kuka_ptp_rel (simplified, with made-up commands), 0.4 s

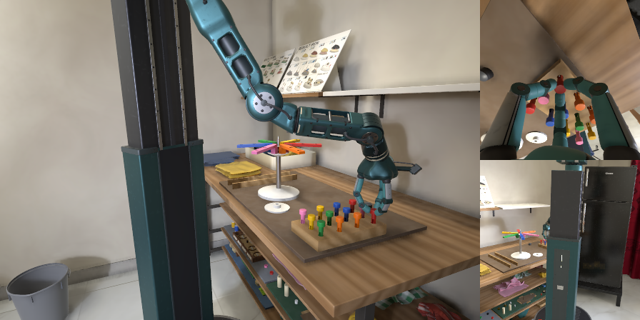R joints -36 22 59 34 -57 121, 429 312 87, 0 0 -100, -14 -99 0, 15, tips 0 -15 151, 14 8 151, -14 8 152. Torso joints 839. Base. Camera 649 -476 401, -66 72 -21, 74 67 -3

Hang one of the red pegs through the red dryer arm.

PTP_REL {A1 -0.55, A2 -1.92, A3 13.78, A4 -2.96, A5 -10.85, A6 5.41}
GRIP(0.0)
SET_thumb({thumb_x 0.0, thumb_y -0.4, thumb_z 0.3})
SET_index({index_x -0.2, index_y 0.5, index_z 0.9})
SET_middle({middle_x 0.5, middle_y -0.4, middle_z -0.5})
